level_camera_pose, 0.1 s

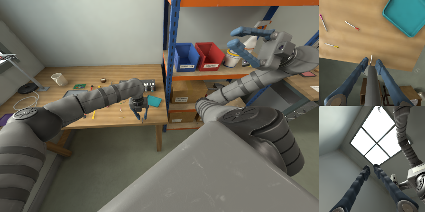R 215 110 335, -96 -30 -2, -23 77 -60, 12. L -114 583 384, 1 100 0, 100 -1 7, 24. Camera 621, 0 78 63, 100 0 0
R554528334404470498477577440012 L472646346501600500600499507024

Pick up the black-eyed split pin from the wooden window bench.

R541535346401502513496590456012
